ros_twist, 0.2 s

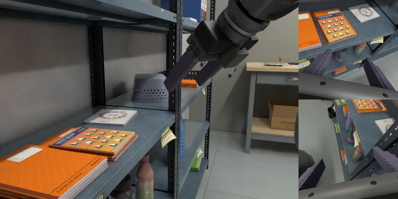R 452 -239 187, 28 68 -67, 94 -6 34, 110. L 452 334 215, 61 -43 -67, -56 -83 3, 74. Camera 342 850 291, 34 -92 -21, -94 -35 -1

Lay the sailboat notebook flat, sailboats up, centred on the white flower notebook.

right_twist: {linear: {x: 0.000, y: 0.000, z: 0.000}, angular: {x: 0.00, y: 0.00, z: 0.00}}
right_gripper: {position: 0.110}
left_twist: {linear: {x: 0.158, y: -0.091, z: -0.036}, angular: {x: 0.59, y: -0.39, z: -0.02}}
left_gripper: {position: 0.034}
